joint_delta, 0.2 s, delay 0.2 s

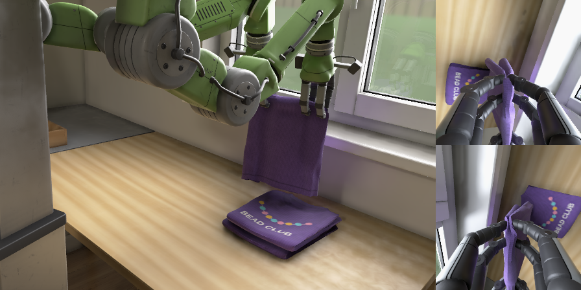R joints 20 -8 58 78 133 139 -67, 540 -335 286, 35 -1 -94, -94 4 -35, 4, tips 17 -7 146, 18 13 146, -18 11 147, -18 -8 146. L joints -46 26 46 41 125 121 -1, 544 -195 286, 34 -1 -94, 94 -4 34, 1, tips 20 5 146, 18 -12 145, -18 -9 146, -18 9 146. Torso joints 805. Base. Camera -444 -533 513, 86 39 -32, 43 -90 7

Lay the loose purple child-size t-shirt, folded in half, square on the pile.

R536535484464543426583496t501529481i500460474m500457470r500540470 L499630378442578379511499t499472480i500540473m500541470r500460471 B500500500
